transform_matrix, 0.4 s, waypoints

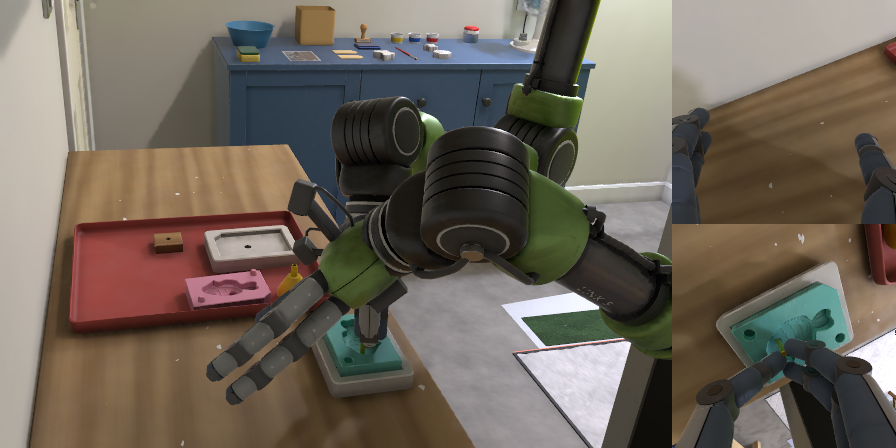R 410 3 55, -12 -19 -97, -30 -93 22, 0, tips 0 -6 145, 12 9 147, -12 6 146. L 569 161 167, 74 -9 -67, -34 -91 -25, 126, tips 0 75 145, 12 -74 147, -12 -74 147. Base. Camera 649 675 532, -24 -87 -43, -97 24 6
right matrix: 0.946 -0.301 -0.122 0.410 -0.320 -0.929 -0.187 0.003 -0.057 0.216 -0.975 0.055; gripper: 0.000; thumb: 0.000 -0.006 0.145; index: 0.012 0.009 0.147; middle: -0.012 0.006 0.146
left matrix: 0.585 -0.337 0.738 0.569 -0.411 -0.908 -0.089 0.161 0.700 -0.251 -0.669 0.167; gripper: 0.126; thumb: 0.000 0.075 0.145; index: 0.012 -0.074 0.147; middle: -0.012 -0.074 0.147
base: 0.000 0.000 0.000

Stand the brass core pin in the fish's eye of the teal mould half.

right matrix: 0.946 -0.301 -0.121 0.410 -0.319 -0.929 -0.187 0.003 -0.056 0.215 -0.975 0.052; thumb: 0.000 -0.004 0.144; index: 0.012 0.004 0.145; middle: -0.012 0.005 0.146
left matrix: 0.585 -0.337 0.738 0.569 -0.411 -0.907 -0.088 0.161 0.699 -0.252 -0.669 0.167
